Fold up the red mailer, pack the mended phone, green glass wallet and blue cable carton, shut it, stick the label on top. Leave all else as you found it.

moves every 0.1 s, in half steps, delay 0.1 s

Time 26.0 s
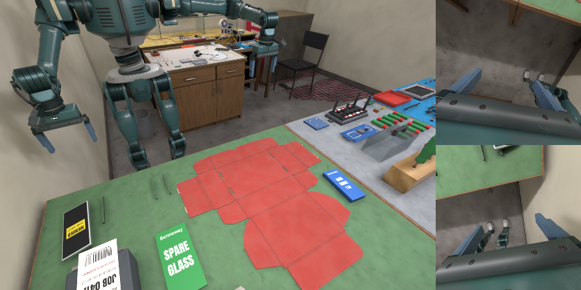C541 R382601370499600500411499454110e337574424 L552586486501600500411501454110e518527552

hold
R500504500 L500506500
R500518500e500518500 L500518500e500518500
R500536500e500536500 L500534500e500536500
R500550500e500546500 L500548500e500546500
R500552500e499546503 L500552500e500546500
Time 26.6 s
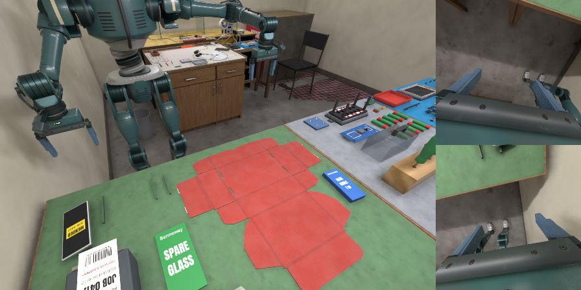C541 R382607370499600500411499455110e337578424 L552591486501600500411501454110e518531552

R500548500e499544503 L500550500e500544500
R500542500e500542500 L500542500e500542500
R500540500e500542500 L500540500e500542500
R500540500e500542500 L500540500e500542500
R500530500e501538497 L500530500e500538500
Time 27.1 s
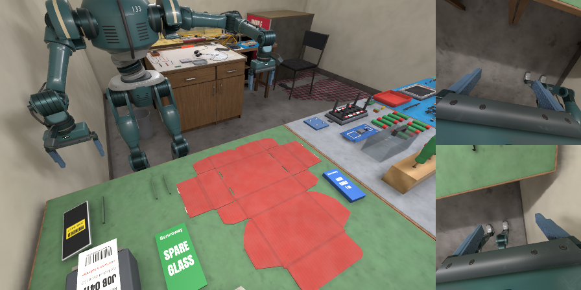C541 R382619370499600500411499454110e337590424 L552604486501600500411501454110e518542552

Re501522497 Le500522500
hold
hold
R500502500 L500502500
hold
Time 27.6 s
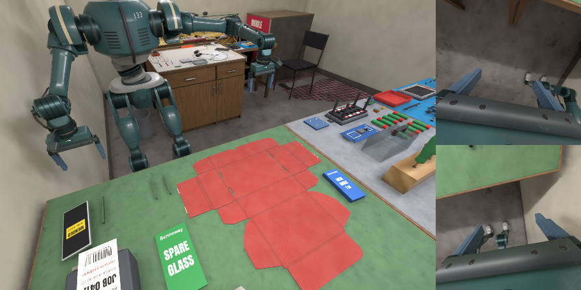C541 R382621370499600500411499454110e337595424 L552606486501600500411501454110e518547552

hold
B504503500
B511507499
R502502499 B520512499
B528517498
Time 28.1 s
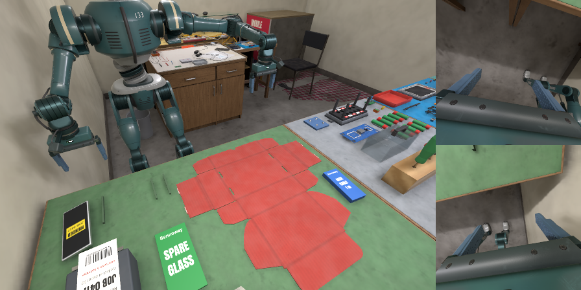C541 R384621369499600500411499455110e339595423 L555606484501600500411501454110e520547551

L502502499 B535523498
B542527497
B548530497
B553533497
B555535497
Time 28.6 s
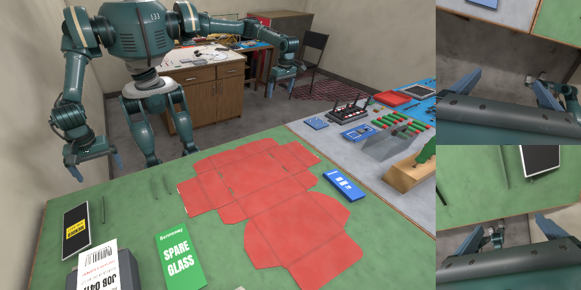C541 R404622356499600500410499455110e358595412 L576606470501600500411501455110e540547538

B558537497
B560538496
B560538496
B559537496
B557535497
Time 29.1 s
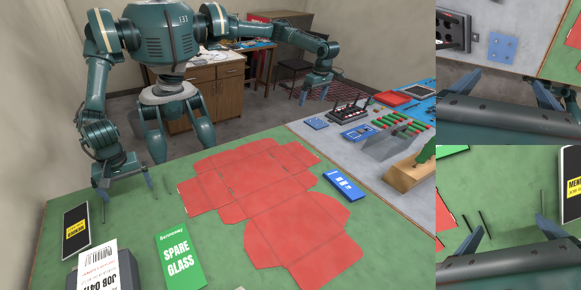C541 R434622337499600500410499457110e388595394 L607606448501600500410501456110e571547518

B553533497
B549531497
B544528497
B538524498
B531520499
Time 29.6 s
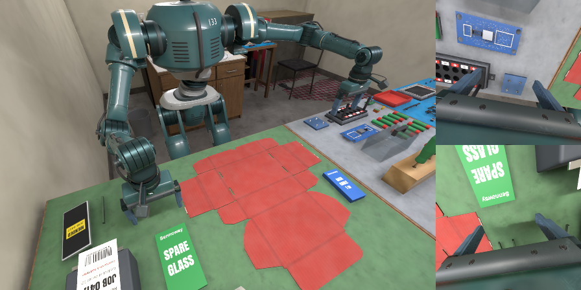C541 R459622321499600500409499458110e414595377 L633607430501600500410501457110e599547499

B523515499
B515510499
B507504499
hold
hold
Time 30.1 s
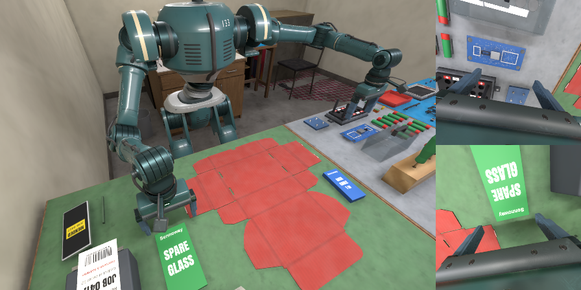C541 R468622315499600500409499458110e425595370 L642607424501600500410501457110e610547492

hold
hold
hold
hold
R533498505499500498470 L472482496489500494460
R568496508497500499500e526488484 L442466489478500490460
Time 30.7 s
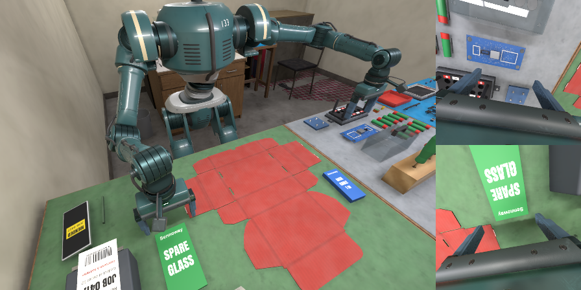C541 R467622315499600500409499458110e425595370 L642606424501600500410501457110e610547492

R584494510e526476475 L426456488474500488460
R579494510497500499500e523474474 L426456488475500489460
R582496511e532478479 L425456486473500490468
R580496511497498497500e544484486 L426458488473500490500
R579494510 L429460484475500489500
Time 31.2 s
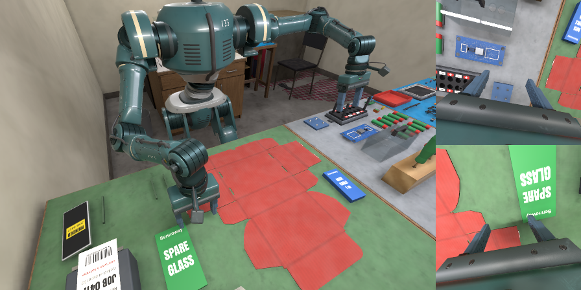C541 R487621318500600498409499458080e433590365 L625596420512597479410501457074e606534505

R581494509497498497500 L434464480478500490500
R581496509 L440476470482500495500
R581496509497500499500 L449486462488500497500
R581496509497500499500 L460500450
R582494511497500497500 L468512440
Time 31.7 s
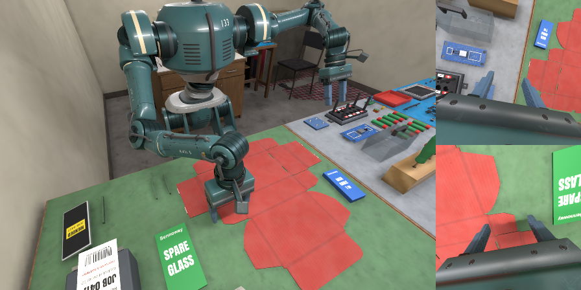C541 R508620321502600496410499457080e449586364 L608588414519591462410500457060e603530509

R582496511497498497500 L474522430504500505500
R579496510 L479530426507500506500
R577494509497500497500 L480532423508502507500
R568494508 L480534423510502507500
R545498506 L480532423509500505500
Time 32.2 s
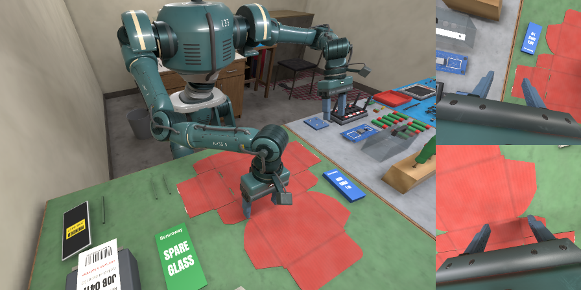C541 R529618323503600493410500456080e465579366 L601594396515593465410499457060e611551487

R521500503 L480532423509500505500e491546405
R506500499 L480532423507500506500
L482530422507500506500
L481532425510500507500
L480532423510502507500
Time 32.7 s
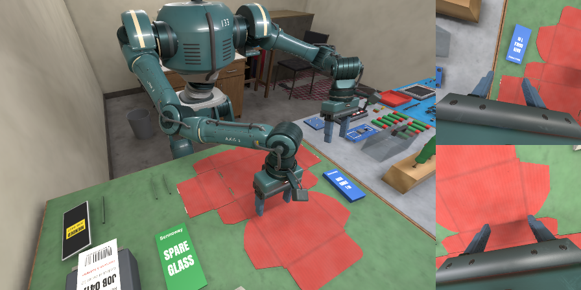C541 R535618324504600492410500456080e471576367 L597602377510595472410497457060e608564462

L480532423507502506500
L482532422507500506500
L482532422507500506500
L482532422507500506500
L482530422507500506500
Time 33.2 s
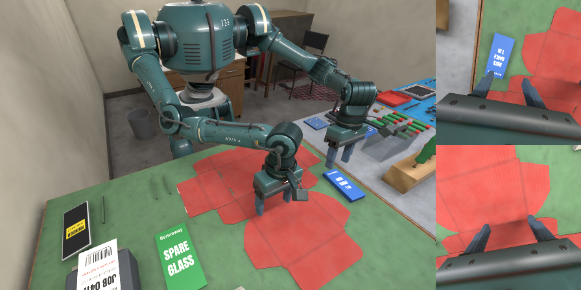C541 R535618324504600492410500456080e471576367 L592611355504598481410495457060e599568439

L483530424507500506500
L482530427507500506500
L484526432506500504500
L491516456503500503500
L495508480
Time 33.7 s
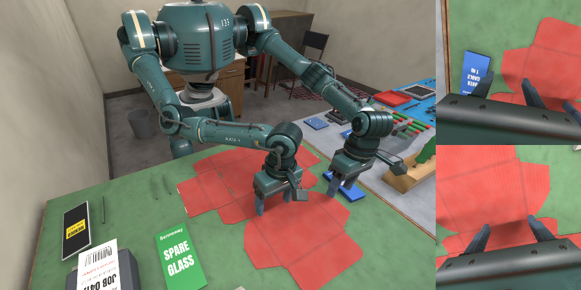C541 R535618324504600492410500456080e471576367 L587620336498599489410493457060e583565417

L502502495
L501500497
L501500497500500500500
hold
L500500500
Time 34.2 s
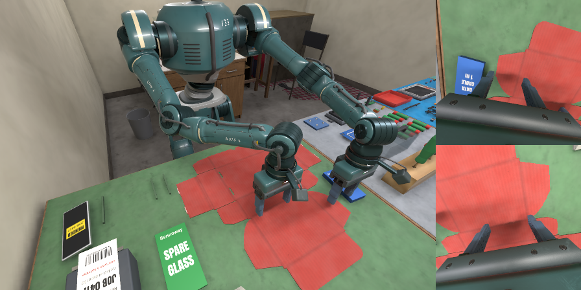C541 R535618324504600493410500456080e471576367 L587621333498599489410493457060e579564413

R500504500 L501504502
R497528499 L503524501
R495554498 L502544499
R494558496 L502546499
R497544497 L502534499
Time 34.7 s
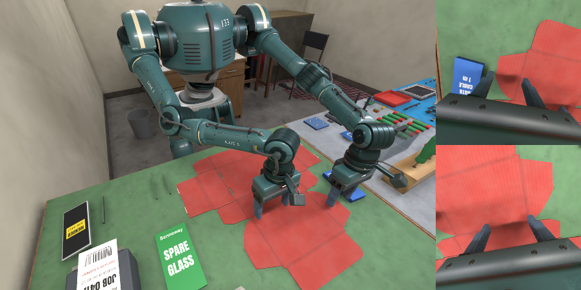C541 R535624324504600493410500456080e470577368 L587625333497599489410493457060e578565413

R498534501 L500524500
R500526500 L500518500
R500514500 L499510498
R500512500
L499506498
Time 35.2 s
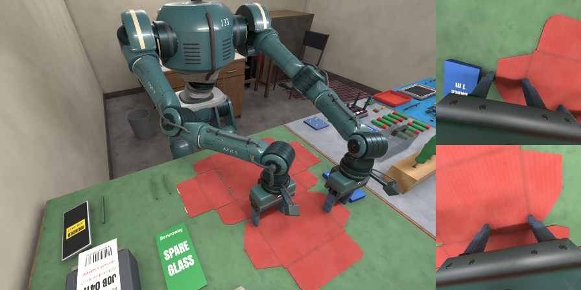C541 R534631324504600492410500456080e470579370 L587631333498599489410493457060e575567412

hold
hold
L491502495
L483498492
L481488493499500503500
L486474493498500505500
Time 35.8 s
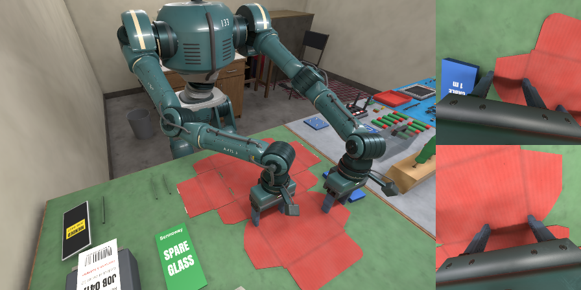C541 R534631324503600492410500456080e470579370 L586631333498599490410494457061e575567412

L482464490497502508500
L477462489495502509500
L472462487494502511500
L466466485494502511500
L471470485495500509500e505488497
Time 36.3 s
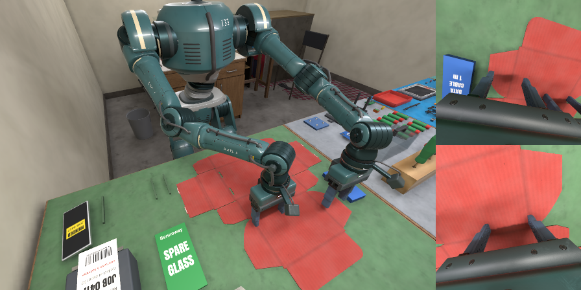C541 R534631324503600492410500457080e470579370 L582622331493599486410487458060e577565413

L471474485497500508500
L468480484497500508500
L463488482498502510500
L465494481497500508500
L471498485497500508500
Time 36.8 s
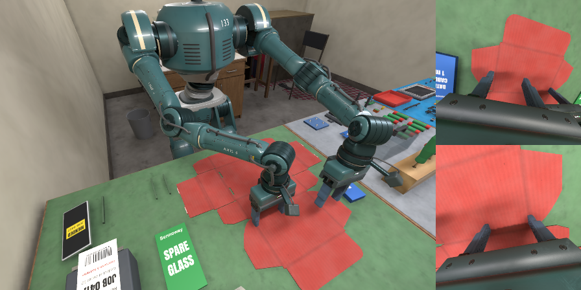C541 R534631324503600492410500457080e470579370 L573616327485598484411480459060e576563411

L505498502493502514500
L541494518489502523500
L564500528488502526500
L562510529489502525500
L553528524491502519500
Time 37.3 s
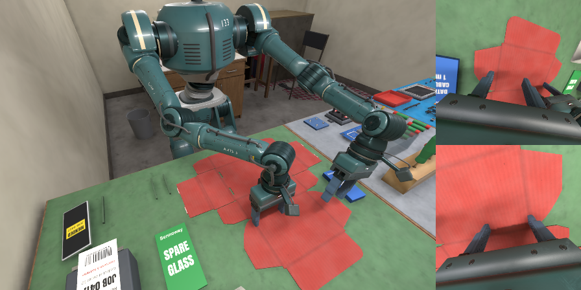C541 R534631324503600492410500457080e470579370 L579615330470592476415462462060e581566415

L541538518493502514500
L521534508497500508500
L504520498501498502487
L493512494
L490510493501496497475
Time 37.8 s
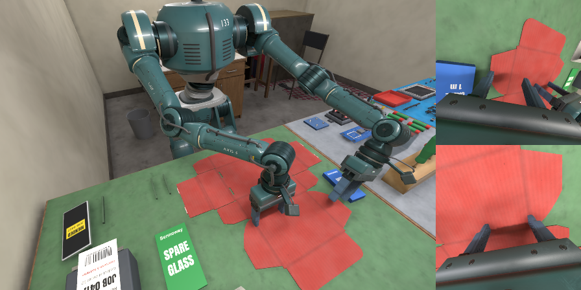C541 R534631324503600492410500457080e470579370 L586622333462588473419454464056e583569419

L488508492501496497500
L488508492501496497480
L488508492502498499500
L490508493502498499473
L495504494
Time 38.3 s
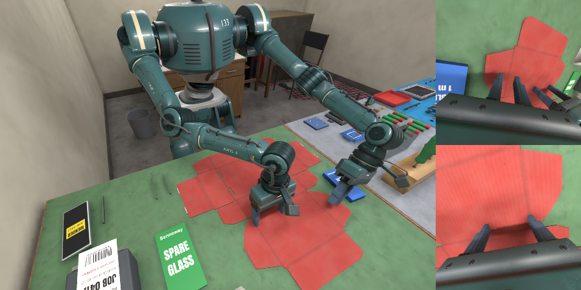C541 R534631324503600492410500457080e470579370 L583624331464589473419455461018e582570418

hold
hold
hold
hold
R500510500
R497490503499498498500
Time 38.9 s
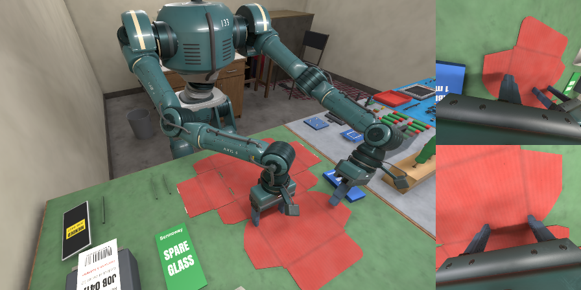C541 R534631324503600492410500457080e470579370 L582624331464589472419456461000e581570418

R493470510497498497520 L500502500
R484466527489500494500
R472480548482500490500
R462492566477500489500e419572524
R455496578474500488500
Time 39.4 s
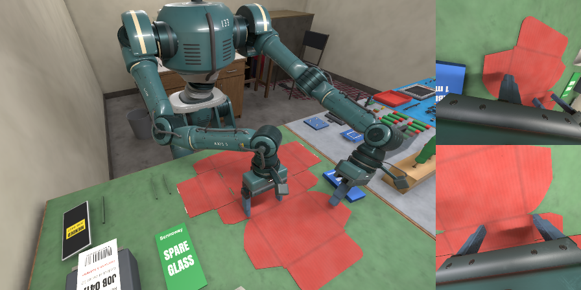C541 R530625331509598483410500456100e462587371 L582624331464589473419456461000e581570418

R449498590472500487500
R446500598468500484500
R441498602466500483500
R440498605464500484500
R444500598466502485500
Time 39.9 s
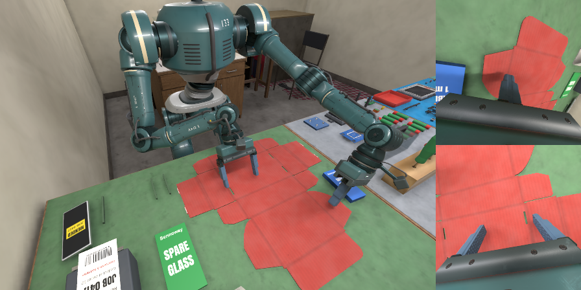C541 R516624355522587456410500456100e437604383 L582624331464589473419456461000e581570418

R455508580474500488500e430518543
R471518555482500490500e447508529
R485530529489500496500
R493534510
R498526501
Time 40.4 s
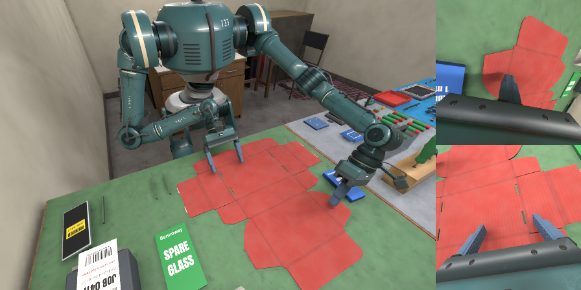C541 R507627370529576441410500456100e421609393 L582624331464589473419456461000e581570418

R500514500
hold
hold
hold
R504492494505500502480 L504498500504500494500
R511474482511500504500 L508494503506500489513
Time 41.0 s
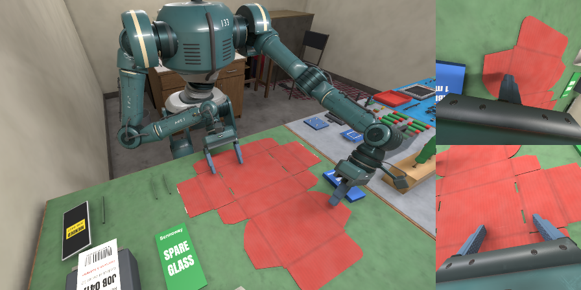C541 R507629370529574440410500456100e420609394 L582624331464589472419456461000e581570418

R530470446519500509500 L508490503505500487500
R547484416528500513500 L511490506505500487523
R559494398534500517500e592468438 L511492504508502488500
R561498395537500518500e600454434 L511492504508502488518
R560496395536500516500 L508490503506502489500
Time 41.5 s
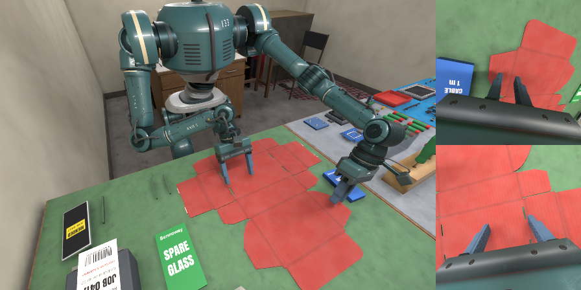C541 R518625352520589459410499456080e435605384 L585622332475594478414468459029e582568417

R558498401536500516500 L509492505505500487526
R552500412531500514500 L508498503506500489500
R544502424526500512500 L508504503506500489500
R535506438522500510500 L506510504507500486500
R524516456514500507500 L508524503509500481500
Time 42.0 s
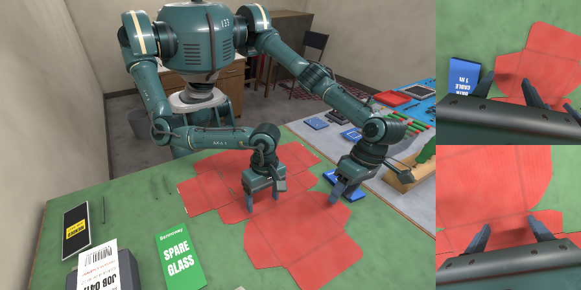C541 R532625329506599487410500456080e461588371 L587621333486598483412480458059e581566416

R514528474506500504500 L508536503509500481500
R505536487 L505536502507498486500
R500534496500500500500 L501530502
R500522500 L500524500501500497500
R500518500 L500520500
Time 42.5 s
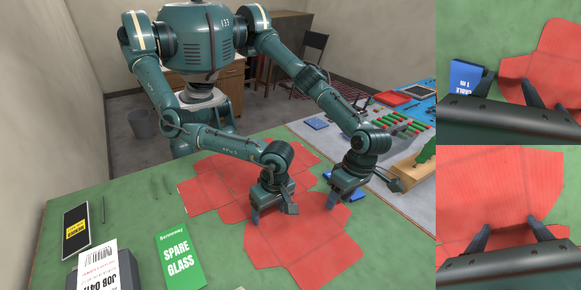C541 R534631324504600492410500456080e470580370 L588629334497599489410493457059e577567413

L501514497
hold
L501504497
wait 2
L493502494
L485502491
